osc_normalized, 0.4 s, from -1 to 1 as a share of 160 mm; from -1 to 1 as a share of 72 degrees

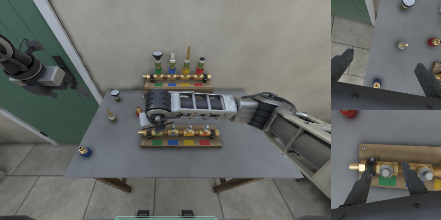R 379 36 95, 31 8 -95, 26 -96 0, 55. L 426 340 223, 34 0 -94, -1 -100 0, 110. Base. Head 0 49. Camera 118 0 496, 66 0 -75, 0 -100 0

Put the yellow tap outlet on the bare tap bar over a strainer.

[-0.026, -0.106, 0.188, -0.007, 0.000, 0.007, 0.01, 0.000, 0.000, 0.000, 0.000, 0.000, 0.000, -1.00, 0.000, 0.000, 0.000, 0.000, 0.000]
